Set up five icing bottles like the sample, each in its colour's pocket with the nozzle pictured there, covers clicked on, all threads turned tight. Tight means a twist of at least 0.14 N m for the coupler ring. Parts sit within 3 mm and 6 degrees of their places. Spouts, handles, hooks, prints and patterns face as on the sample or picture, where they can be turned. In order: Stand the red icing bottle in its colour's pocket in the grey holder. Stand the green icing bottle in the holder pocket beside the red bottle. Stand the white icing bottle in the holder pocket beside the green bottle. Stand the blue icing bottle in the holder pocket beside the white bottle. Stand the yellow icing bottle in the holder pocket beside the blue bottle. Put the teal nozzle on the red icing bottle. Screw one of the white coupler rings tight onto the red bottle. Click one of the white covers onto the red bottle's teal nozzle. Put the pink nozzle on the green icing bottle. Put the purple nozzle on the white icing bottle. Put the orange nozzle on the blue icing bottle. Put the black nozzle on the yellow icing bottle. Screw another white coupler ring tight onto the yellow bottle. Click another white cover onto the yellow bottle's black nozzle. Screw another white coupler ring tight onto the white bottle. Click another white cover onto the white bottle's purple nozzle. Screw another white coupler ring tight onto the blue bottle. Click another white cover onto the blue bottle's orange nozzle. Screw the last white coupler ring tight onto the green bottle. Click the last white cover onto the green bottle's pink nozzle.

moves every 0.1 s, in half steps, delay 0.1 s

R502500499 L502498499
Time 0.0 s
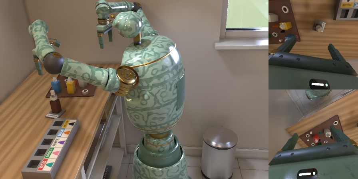C530 R448652663500600500463500407110e495615716 L376655589500600500463500407110e408619527

R502494499 L502492499
R504480498e504486498 L504480498e512470501
R504464498501500502500e506470495 L504464500501500502500e521448501
R505450497e508458494 L506448499e522440504
R504446500e509454491 L504446498e520442508
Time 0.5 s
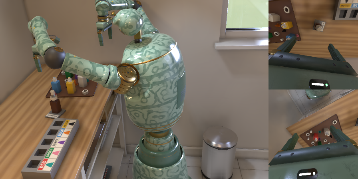C530 R449647663499600501463500407110e495611715 L377649589500600500463500407110e410613527

R500454500e510456493 L500454500e515450508
R498460501e508458494 L500460500e513456507
R500460500e508460494 L500460500e511458508
R502462499e508462494 L500462500e510460506
R502464499e506462495 L500464500e508462507
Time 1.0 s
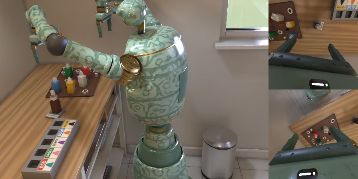C530 R449634663500600500463500407110e498599713 L377637589500600500463500407110e415599529

R498462501e506460495 L498464501e508462507
R498470501e504462495 L498470501e505466506
R498484501499500498500e502476499 L500484500499500498500e502476504
L500498500
hold
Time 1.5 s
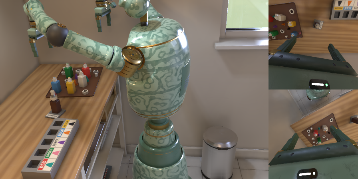C530 R449627663501600500463500407110e499590711 L376630589501600500463500407110e416590531

hold
hold
hold
B500500502
B500500506
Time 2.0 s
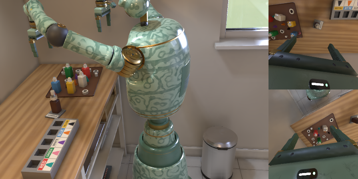C530 R448627663500600500463500407110e499590711 L376630589501600500463500407110e416590531

B500499512
B500499518
B500499524
B500498530
B499498535
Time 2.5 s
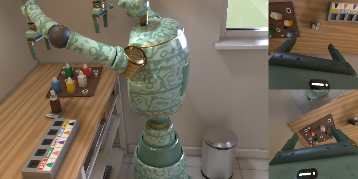C530 R443627658500600500470500405110e490590710 L377630578501600500471500404110e421590524

B499498540
B500498546
B500497552
R499500498 B500497556
B500497560
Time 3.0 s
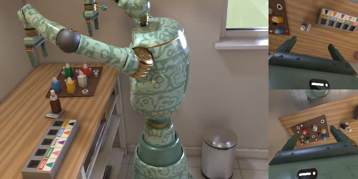C530 R433627646500600500486500401110e474590705 L381630557501600500486500401110e432590512

B500496564
L502498499 B499496567
B499496571
B500496575
B500496577
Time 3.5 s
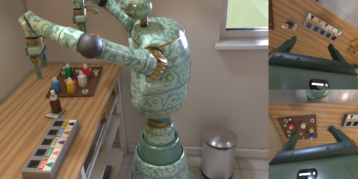C530 R423627624500600500511500401110e447590692 L395630524501600500512500401110e454590494

B500496579
B499496582
B499495583
B500495584
B500495585
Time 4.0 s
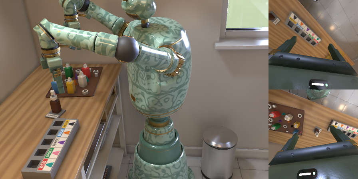C530 R418627595500600500541500409110e420590667 L421630491500600500542500409110e487590481

B500496585
B500496585
B500495584
B499495582
B499496580
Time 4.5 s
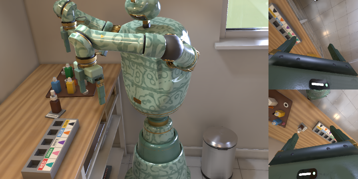C530 R422627564500600501568500427110e401590634 L458630467500600501569500427110e524590478

B500496579
B500496577
B500496575
B499496571
B499496567
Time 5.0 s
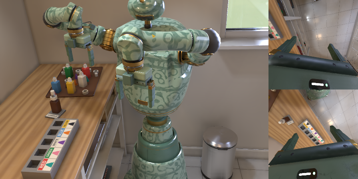C530 R434627538500600501586500450110e394590599 L497630456500600501587500450110e557590486

B500496564
B500497560
B500497555
B500497550
B500498545
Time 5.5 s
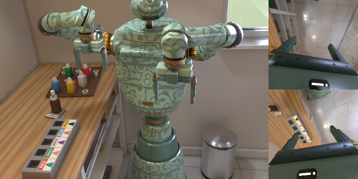C530 R449627522500600501596500471110e396590570 L529630456500600501596500472110e581590500

B499498540
B499498535
B500498529
B500499523
B500499517
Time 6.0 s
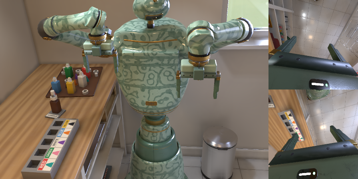C530 R459627514500600500599500484110e400590553 L547630460500600501599500485110e594590511

B500499512
hold
hold
hold
hold
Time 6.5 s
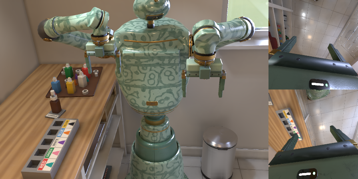C530 R461627512500600500599500487110e402590549 L551630461500600501599500488110e597590514

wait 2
R503498496502502495500
R509496486505506484500
R516492474507510469500
R519486459511516456500e484536490
R518476443512524442500e479548491
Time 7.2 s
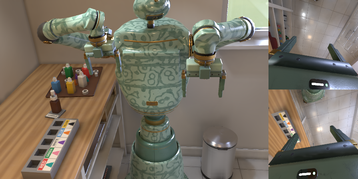C530 R463627509512599503598489483110e401593548 L551630461500600501599500488110e597590514

R510468425515532429500e477558490
R492460403516542419500e472570494
R463454382517554412500e471576497
R420454364519564407500e470580507
R371460353518574405500
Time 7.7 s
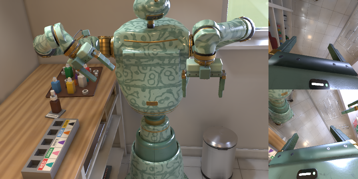C530 R460616482578562496550434444110e393613546 L551630461500600501599500488110e597590514

R318478354519584407500
R266502367520590408500
R227530396519594416500
R205558435517594424500
R202576477515590434500e480548544
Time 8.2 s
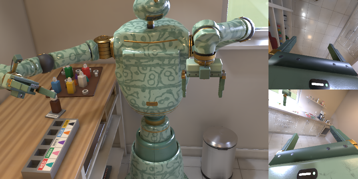C530 R409615451579502439451443434110e387630551 L551630461500600501599500488110e597590514

R222582516513584443500
R253580545512574453500
R300572557508562464500
R352556554507548474500
R406536540502530483500
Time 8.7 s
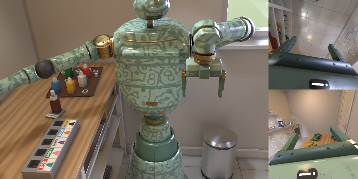C530 R336638458511486402401489491110e383642562 L551630461500600501599500488110e597590514

R457514520501514493500
R489504506
hold
hold
hold
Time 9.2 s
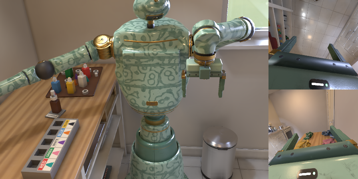C530 R327641462500486401400494500110e383642562 L551630461500600501599500488110e597590514

hold
hold
R503496501
hold
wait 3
R501496497500502500500
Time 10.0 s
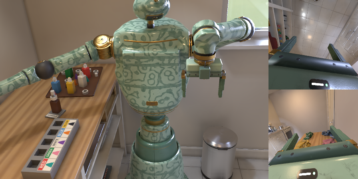C530 R328641462500486401400494500110e383642563 L551630461500600501599500488110e597590514

R500494491499504498500
R501492484501506497500
R500486475501508497500
R498482470501510497500e512502476
R491478466500516496500e516506469
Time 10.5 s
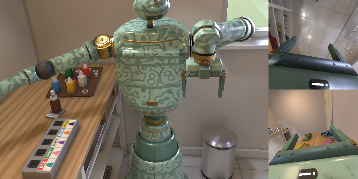C530 R327638456494487401400496507110e384642559 L551630461500600501599500488110e597590514

R486474464498520492500e518504470
R482468466494524489500e519502467
R475468470494530488500e521506467
R467466476491534487500e524504463
R461468486487536484500e529502460
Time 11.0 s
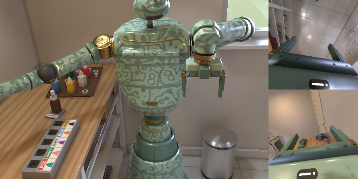C530 R322631448472484405404505527110e388643552 L551630461500600501599500488110e597590514

R458472497484540479500e528506463
R455484508484544477500e531506464
R456492519482544478500e532506463
R459504526481544476500e536506465
R466516534483544475500e536508465
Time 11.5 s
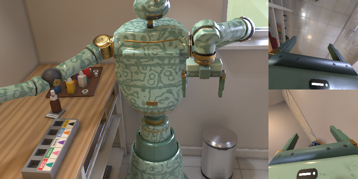C530 R310626450436480426424528558110e396644542 L551630461500600501599500488110e597590514

R475526538482544478500e535508468
R485534540483542480500e534508471
R494540537485538483500e535508473
R501540533488534486500e532506474
R509540529491530487500e529504478
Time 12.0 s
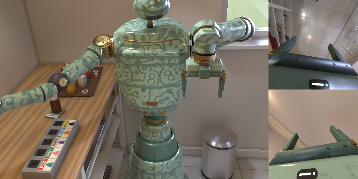C530 R305634459410484458456551574110e405646534 L551630461500600501599500488110e597590514

R513536525493526490500e527504482
R516530521494522492500e524504485
R515524515495516496500e519502488
R511516512496512497500e514500493
R508512507e509500495
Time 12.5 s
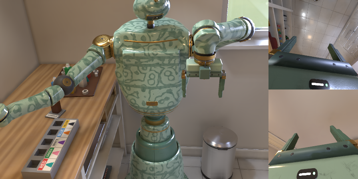C530 R309643464403489478475558578110e412647529 L551630461500600501599500488110e597590514

R503504505e503502496
hold
hold
hold
R499492507495504498500
R493474526481512494500
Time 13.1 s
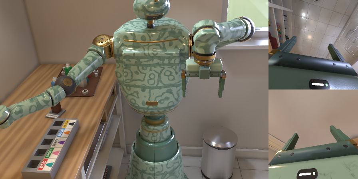C530 R309644465403489479477558578110e413648529 L551630461500600501599500488110e597590514

R483450558459526486500
R480436596433540476500
R486444629414554466500
R504476647403564452500
R536518643396572439500
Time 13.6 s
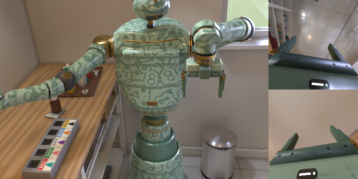C530 R306631489402510516515593534110e417634524 L551630461500600501599500488110e597590514

R576560616399574427500
R616582575406568416500
R647582531421558413500
R664566498435546414500
R661542479449534420500
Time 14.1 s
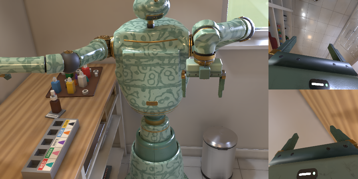C530 R329647510447581525560556443110e426614522 L551630461500600501599500488110e597590514

R640520474463522434500
R606506478476514449500
R562498488488506468500
R525498496
hold
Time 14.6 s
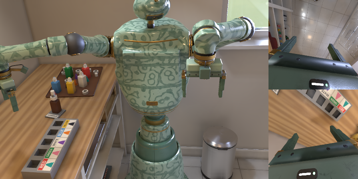C530 R361653504498600500561501421110e432598525 L551630461500600501599500488110e597590514

hold
hold
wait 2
R498500501
hold
R499500503
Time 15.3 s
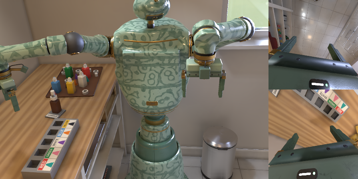C530 R361654504500600500561500421110e431598525 L551630461500600501599500488110e597590514

hold
hold
R500496509
R500496518
R502500542
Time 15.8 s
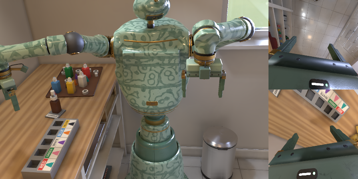C530 R361653506500600500561500421110e432597525 L551630461500600501599500488110e597590514

R501506567
R502508589
R500510604
R500510608
R501512610500500500460
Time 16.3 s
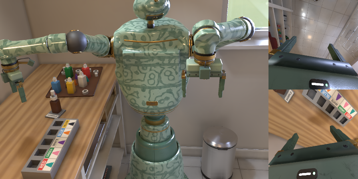C530 R362655527500600500561500421110e435596525 L551630461500600501599500488110e597590514

R501512610500500500460
R501510610503500501468
R501510610
R501512610
R501512610
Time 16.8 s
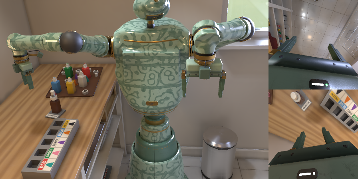C530 R363659559500600499561500421058e427597527 L551630461500600501599500488110e597590514

R501512610
R503512609
R504512611
R508512611
R512514609
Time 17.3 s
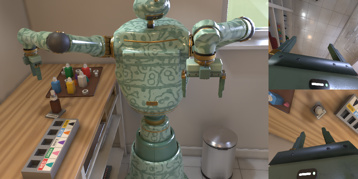C530 R364662586500600499561500421058e415598532 L551630461500600501599500488110e597590514

R515516607
R520516607
R524516607
R528518605
R531518603
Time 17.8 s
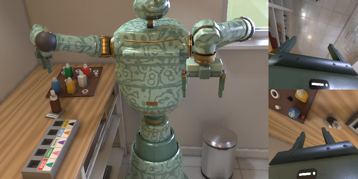C530 R370666615500600499561500421058e397601546 L551630461500600501599500488110e597590514

R536520603
R539520601
R542522598
R545522596
R551522593
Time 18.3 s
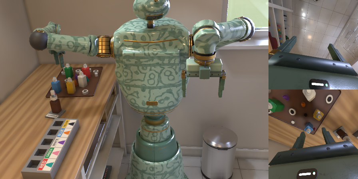C530 R381672642500600499562499421058e383606568 L551630461500600501599500488110e597590514

R553524592
R555524593
R554524591
R554524591
R553524589
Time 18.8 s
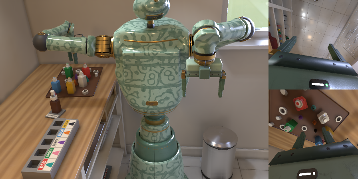C530 R398679669500600499562499421058e376621600 L551630461500600501599500488110e597590514

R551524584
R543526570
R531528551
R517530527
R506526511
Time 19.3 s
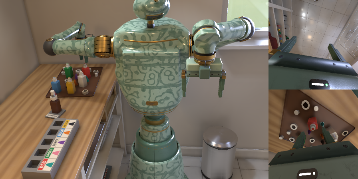C530 R408686685501600499562499421058e379634617 L551630461500600501599500488110e597590514

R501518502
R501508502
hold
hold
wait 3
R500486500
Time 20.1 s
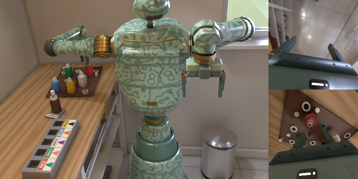C530 R408689685500600500562500421058e380635619 L551630461500600501599500488110e597590514

R501472502
R502466504500498500500
R505468506500494500500
R512480514500490500500
R516496521498486501500
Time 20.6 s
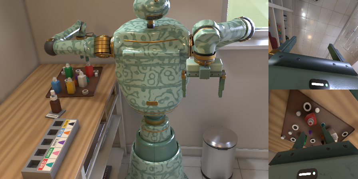C530 R409682686500600500564500423058e380635621 L551630461500600501599500488110e597590514

R516510521498484501500
R513520516501488502500
R506524508501494502500
R501524502500498500500
R500516500
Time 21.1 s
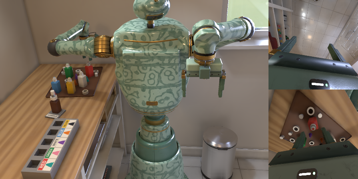C530 R412685690499600500571500430058e382638625 L551630461500600501599500488110e597590514

R501508502
hold
R500500500
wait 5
R502500499
hold
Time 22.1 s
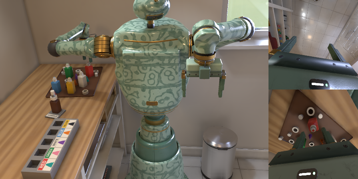C530 R412688690500600499571500430058e382639625 L551630461500600501599500488110e597590514

R500500500
hold
hold
R500512500
R498524501500498500500
R499538503
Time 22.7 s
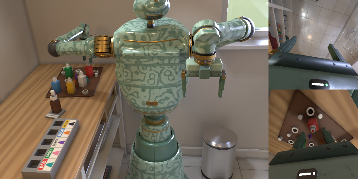C530 R412690690500600499571500430058e382639624 L551630461500600501599500488110e597590514

R501550502
R502552499
R500548500
R498534501
R500522500
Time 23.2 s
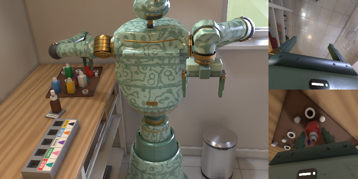C530 R412702690500600499572500431058e383642624 L551630461500600501599500488110e597590514

R500510500
hold
R500500500
R501500502500500500481
hold
hold
